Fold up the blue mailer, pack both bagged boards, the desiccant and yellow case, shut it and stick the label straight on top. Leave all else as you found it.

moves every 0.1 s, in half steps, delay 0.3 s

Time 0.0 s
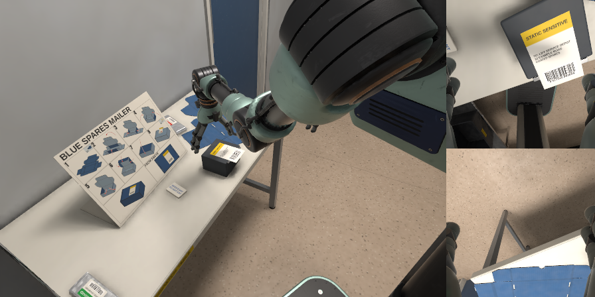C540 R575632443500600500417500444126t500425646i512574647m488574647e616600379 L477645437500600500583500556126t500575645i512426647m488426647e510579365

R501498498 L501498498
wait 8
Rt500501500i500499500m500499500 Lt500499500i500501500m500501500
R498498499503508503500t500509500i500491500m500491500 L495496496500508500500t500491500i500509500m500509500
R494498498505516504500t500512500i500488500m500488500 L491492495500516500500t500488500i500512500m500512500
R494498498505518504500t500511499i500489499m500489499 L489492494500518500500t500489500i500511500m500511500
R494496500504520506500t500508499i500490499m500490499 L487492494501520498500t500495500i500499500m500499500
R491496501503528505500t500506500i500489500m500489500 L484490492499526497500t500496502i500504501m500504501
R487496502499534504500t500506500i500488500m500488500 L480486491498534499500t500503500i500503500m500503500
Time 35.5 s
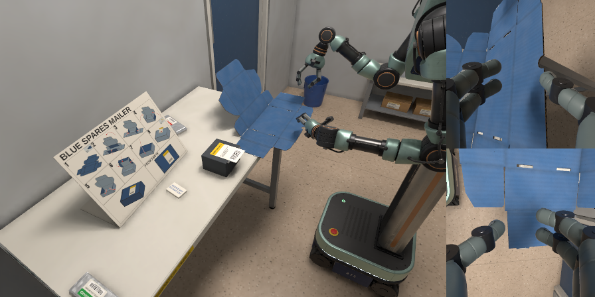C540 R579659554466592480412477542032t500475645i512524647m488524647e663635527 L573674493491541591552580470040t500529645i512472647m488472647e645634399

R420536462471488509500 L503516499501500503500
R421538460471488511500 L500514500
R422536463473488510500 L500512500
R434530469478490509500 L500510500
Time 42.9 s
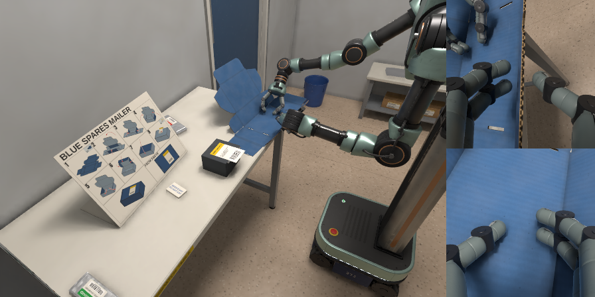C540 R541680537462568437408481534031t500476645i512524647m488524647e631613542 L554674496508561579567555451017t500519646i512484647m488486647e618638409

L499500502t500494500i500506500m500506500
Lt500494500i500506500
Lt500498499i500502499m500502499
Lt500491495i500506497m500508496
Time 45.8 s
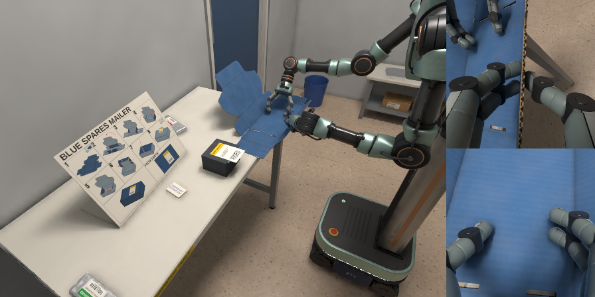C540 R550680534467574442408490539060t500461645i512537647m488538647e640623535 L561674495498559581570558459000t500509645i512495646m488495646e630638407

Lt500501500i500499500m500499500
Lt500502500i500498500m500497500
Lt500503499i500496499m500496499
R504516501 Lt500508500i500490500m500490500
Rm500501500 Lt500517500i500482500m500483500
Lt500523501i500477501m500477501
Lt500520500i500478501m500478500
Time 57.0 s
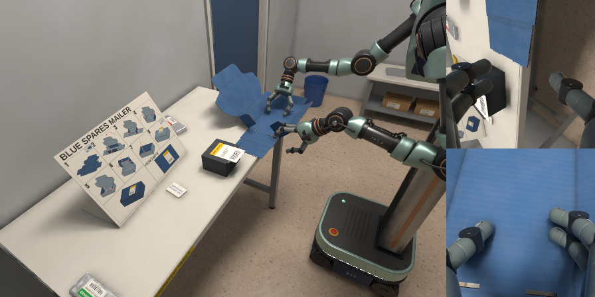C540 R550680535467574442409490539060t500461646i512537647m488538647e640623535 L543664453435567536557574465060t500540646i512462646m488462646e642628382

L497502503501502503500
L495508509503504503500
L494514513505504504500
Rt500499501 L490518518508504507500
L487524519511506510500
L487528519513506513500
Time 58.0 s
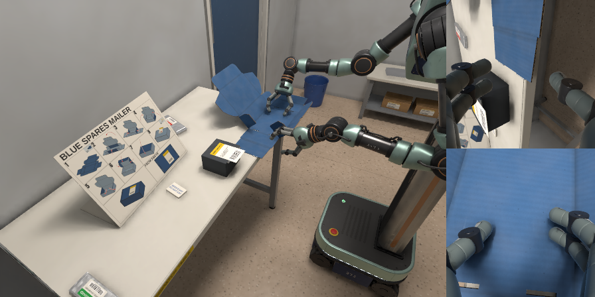C540 R550680535467574442409490540060t500461645i512537647m488538647e640623535 L539672459431554547546584471060t500540646i512462646m488462646e643630386

L489526501512496521500
L493524496512494521500
L495522490511492518500
L498520487509492518500
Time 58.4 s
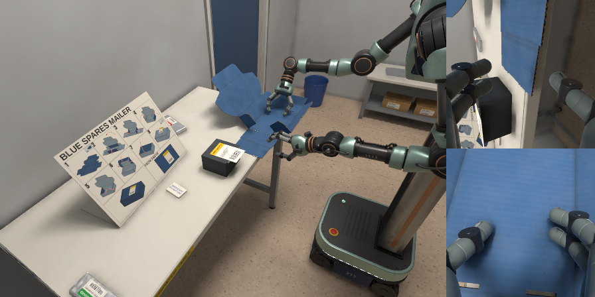C540 R550680535467574442409490539060t500461645i512537647m488538647e640623535 L537677460424540552535591480060t500540646i512462646m488462646e645631390

L501518485507490517500
Rt500499501 L503514484504490514500
L503510486502492511500
L501508490502494507500
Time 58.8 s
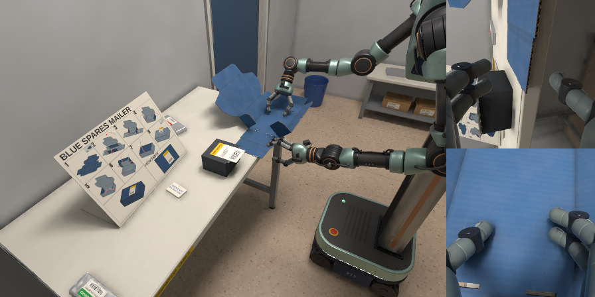C540 R550680535467574442409490539060t500461645i512537647m488538647e640623535 L535682457416523549521597490060t500540646i512462646m488462646e645632393

hold
L501500498
hold
L500500500500500500500
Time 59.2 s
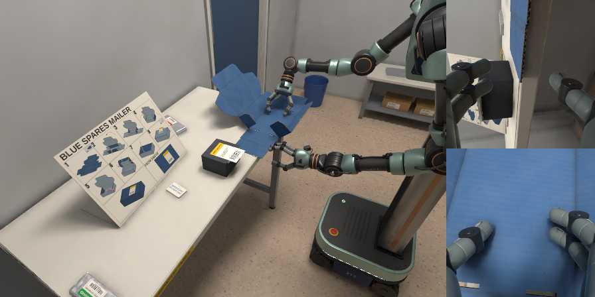C540 R550680535467574442409490539060t500461646i512537647m488538647e640623535 L536683455413518545516598492060t500540646i512462646m488462646e646632394

hold
L497500503t500496500i500504500m500504500
L487502508t500495500i500505500m500505500
L474504514t500495500i500505500m500505500
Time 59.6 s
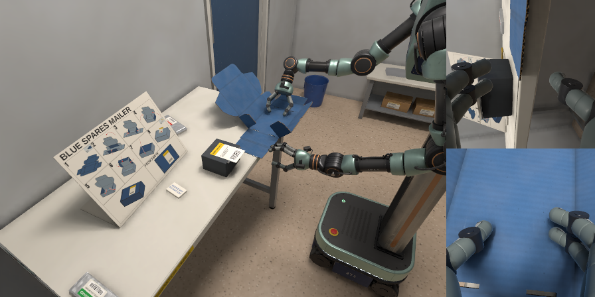C540 R550680535467574442409490539059t500461646i512537647m488538647e640623535 L536683455413518545516598492060t500540646i512462646m488462646e646632394

L469506517499500502500t500495500i500505500m500505500
L469506517t500494500i500505500m500505500
L470506515t500494500i500505500m500505500
L470506515t500494500i500505500m500505500
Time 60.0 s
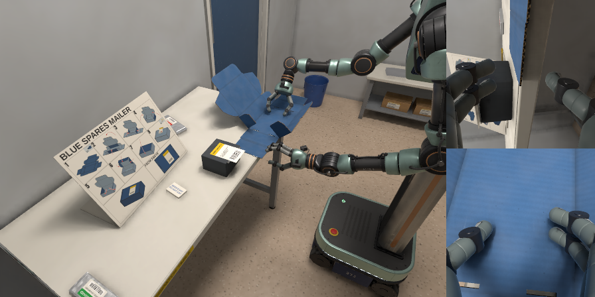C540 R550680535467574442409490539059t500461646i512537647m488538647e640623535 L530684458412517545515599492048t500533646i512468647m488468647e641634397

L482504511t500494500i500505500m500505500
Lt500494500i500505500m500505500
Lt500494500i500505500m500505500
Lt500494500i500505500m500505500
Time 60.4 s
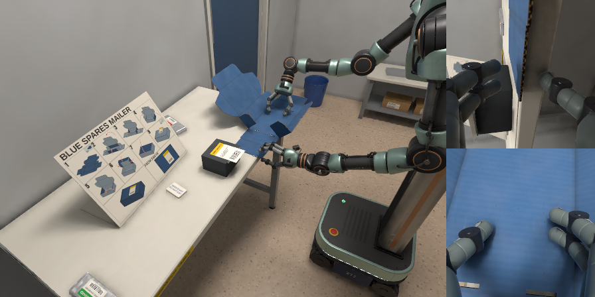C540 R550680535467574442409490539060t500461646i512537647m488538647e640623535 L525686460413517545515599492035t500526646i512474647m488474647e636636400

L500498500t500494500i500505500m500505500
Lt500494500i500505500m500505500
Lt500494500i500505500m500505500
Lt500494500i500505500m500505500
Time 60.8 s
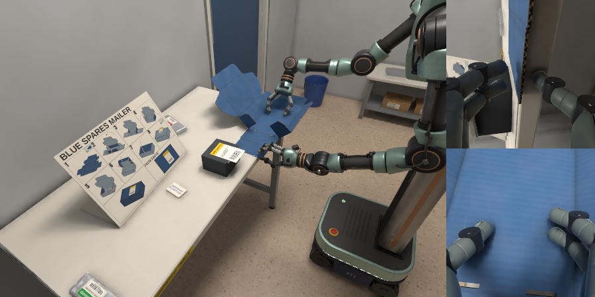C540 R550680535467574442409490539059t500461646i512537647m488538647e640623535 L525685460413517545515599492021t500518646i512480647m488480647e636636400

Lt500494500i500505500m500505500
Lt500494500i500505500m500505500
Lt500494499i500505500m500505500
Lt500495499i500505500m500505500
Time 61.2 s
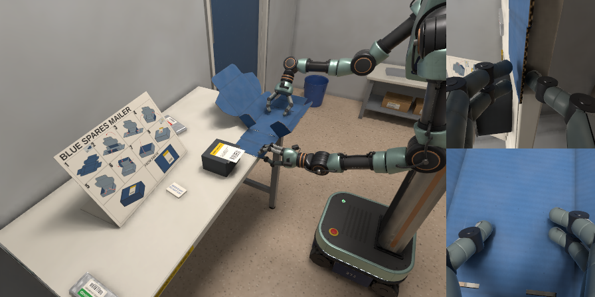C540 R550680535467574442409490539059t500461646i512537647m488538647e640623535 L525685460413517545515599492010t500512646i512485647m488485647e636636400

Li500505500m500505500
Lt500499500i500501500m500502500
Lt500491496i500507497m500506497
Lt500481490i500513494m500513494
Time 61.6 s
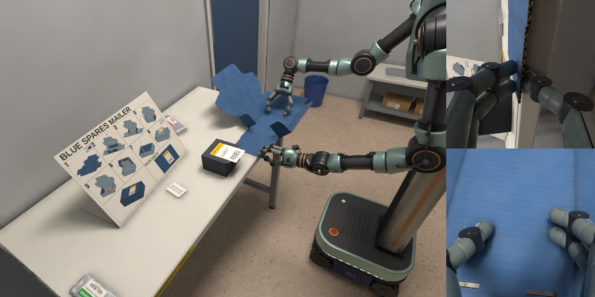C540 R550680535467574442409490539059t500461646i512537647m488538647e640623535 L525685460413517545515599492000t500507646i512491647m488491646e636636400

Lt500475484i500519490m500518490
Lt500476485i500518491
L499496502499500502500i500518491m500518491
L503482503487504508500t500477486
L504464506475508513500
L506458508470510515500
L507458511467510516500
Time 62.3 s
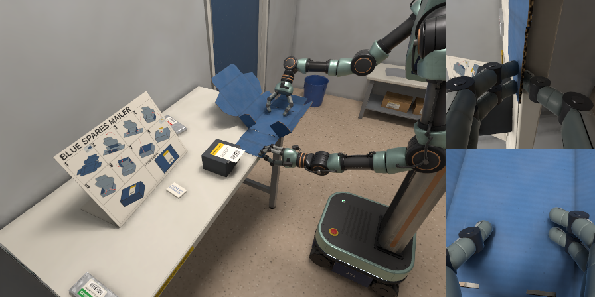C540 R550680535467574442409490539059t500461646i512537647m488538647e640623535 L525684460413516546512599488000t500506645i512491646m488491646e637636400

Rt500499500 L509458511466510518500
L510458514466512518500
L509464516469514517500
L511468517471516518500
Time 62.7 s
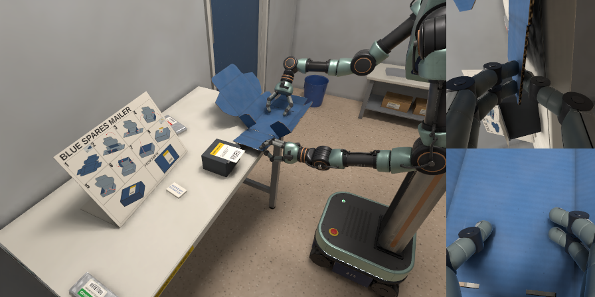C540 R550680535467575442409490539060t500461646i512537647m488538647e640623535 L526676461414516548500594467000t500506645i512492646m488491646e640635397

L510478514478512514500
L509484511484510509500
L508488509485508506500
L506492508485508506500
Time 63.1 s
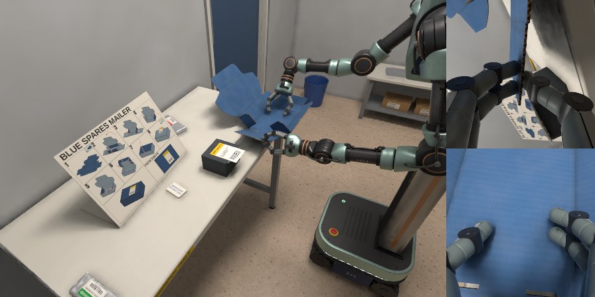C540 R550680535467575442409490539060t500461645i512537647m488538647e640623535 L528668465416515553481583447000t500506645i512492646m488492645e641634395

Rt500499501 L506492506487508506500m500517493
L506494506490508505500
Rm500501500 L506494506490508505500
L506492506488508504500
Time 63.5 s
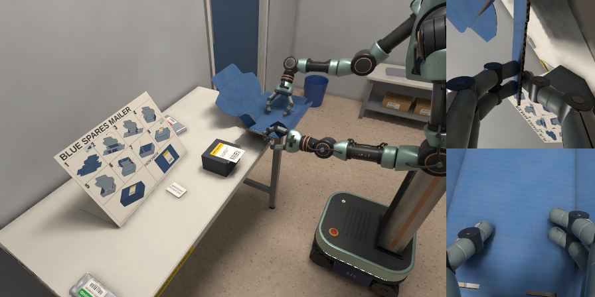C540 R550680535467575442409490539059t500461645i512537647m488538647e640623535 L529665466418515556474577441000t500506645i512492646m488492645e641633394

L506492506487508506500
Rt500498502 L508490509487508506500
L510486514482512511500
L513482519476516515500
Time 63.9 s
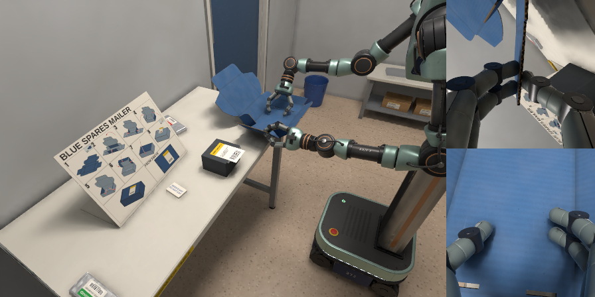C540 R550680535467574442409490539060t500461645i512537647m488538647e640623535 L530663468420515558467570437000t500506645i512492646m488492645e641633393

Rt500499501 L516482522475520519500
Rm500499500 L517484525476522521500
L516486527476522521500
Rt500499500 L518486527476522521500
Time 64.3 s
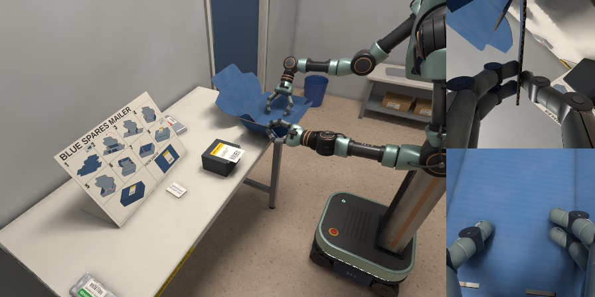C540 R550680535467574442409490539060t500461646i512537647m488538647e640623535 L533659472425515565451554431000t500506645i512492646m488492646e641633392

L518486527476522521500
L516488527478522522500
L517492525480522523500
L515494524481522525500
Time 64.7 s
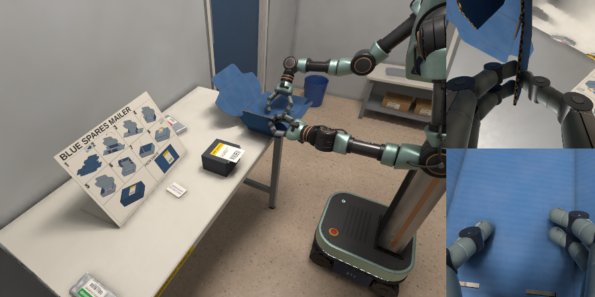C540 R550680535467574442409490539060t500461646i512537647m488538647e640623535 L536655477432515572435535432000t500505645i512492646m488491646e640633392

L515496524483522526500
L515498524483522526500
L515498524483522526500t500478487i500519490m500519491
L513500519483518526500
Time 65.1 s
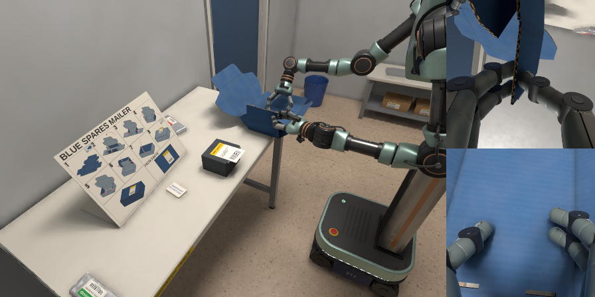C540 R550680535467574442409490539060t500461646i512537647m488538647e640623535 L539653483442514580421512440000t500505644i512491646m488491646e639634393

Rm500501500 L499506496486502516500
L486514474490484509500
L481526464488478511500
L482536464484482516500
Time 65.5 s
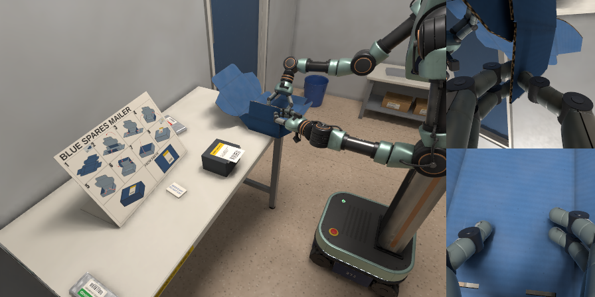C540 R550680535467574442409490539060t500461646i512537647m488538647e640623535 L541653486449514585414488450000t500505644i512490647m488490647e637634394

L487540475480490521500
L492538485476496526500t500479488m500520490
L497532495476500528500
L500528500476504528500
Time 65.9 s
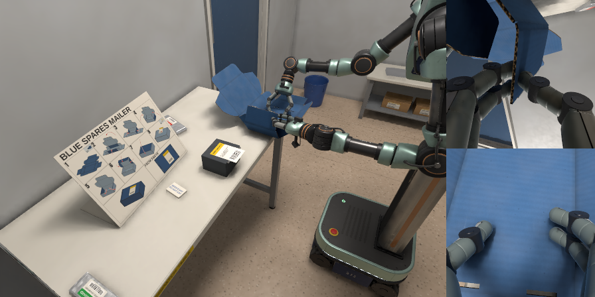C540 R550680535467574442409490539060t500461645i512537647m488538646e640623535 L538658480438516577422475442000t500505644i512491646m488490647e639634393

L501524503476508528500
L501522503477508524500
L501510498494500506500
L498496493513494487500
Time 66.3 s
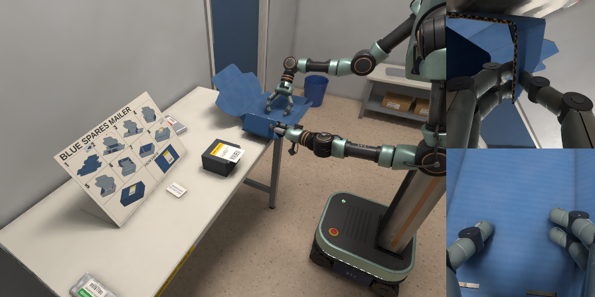C540 R550680535467574442409490539060t500461645i512537647m488538647e640623535 L537665479435516575429450450000t500505644i512491646m488491647e639634395

L496488492522490480500
Rm500499500 L496488492522490478500
L496488492522490478500
Rm500499500 L496488492522490478500
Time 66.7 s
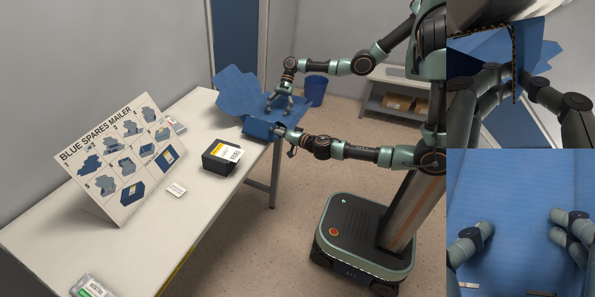C540 R550680535467574442409490539060t500461645i512537647m488538647e640623535 L536666478435516574430450449000t500505644i512491646m488491647e640634395

Rm500500501 L496486492522492478500
Rm500500501 L496488492520492477500
Rm500500499 L496488492521490475500
Rm500500499 L496488492520490477500
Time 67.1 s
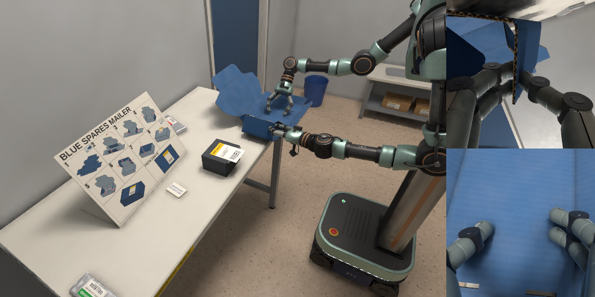C540 R550680535467574442409490539060t500461645i512537647m488538647e640623535 L535664476432515571428472437000t500505644i512491646m488491647e640634394

L497492495513494487500
L500498500
hold
L502500501501500498500
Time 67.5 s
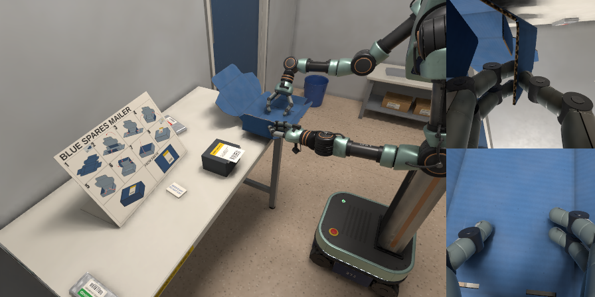C540 R550680535467574442409490539060t500461645i512537647m488538646e640623535 L534661475430516569429494430000t500505644i512491646m488491646e640633393

hold
Rt500500501
L500502500
hold
